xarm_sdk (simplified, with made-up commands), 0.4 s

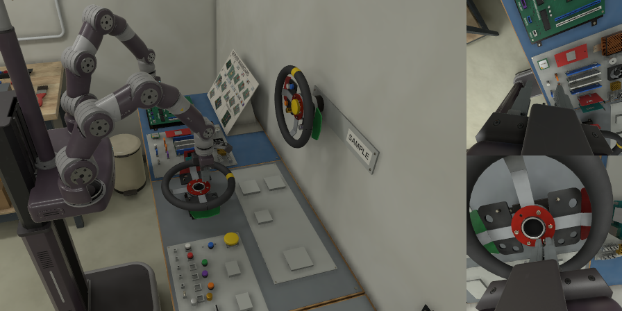R 472 -76 982, 0 1 -100, -1 100 1, 7. L 333 393 1063, 1 0 -100, 87 -50 1, 46. Base. Camera 247 -1178 1951, 23 76 -61, 96 -28 2
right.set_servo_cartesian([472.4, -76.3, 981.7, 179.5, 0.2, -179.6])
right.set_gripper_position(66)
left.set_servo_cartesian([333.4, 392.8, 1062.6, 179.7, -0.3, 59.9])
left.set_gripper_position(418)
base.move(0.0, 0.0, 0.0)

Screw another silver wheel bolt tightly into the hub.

right.set_servo_cartesian([472.5, -76.7, 971.4, 179.5, 0.2, -179.6])
right.set_gripper_position(0)
left.set_servo_cartesian([333.5, 392.8, 1062.6, 179.7, -0.4, 59.9])
base.move(0.2, -0.2, 0.0)
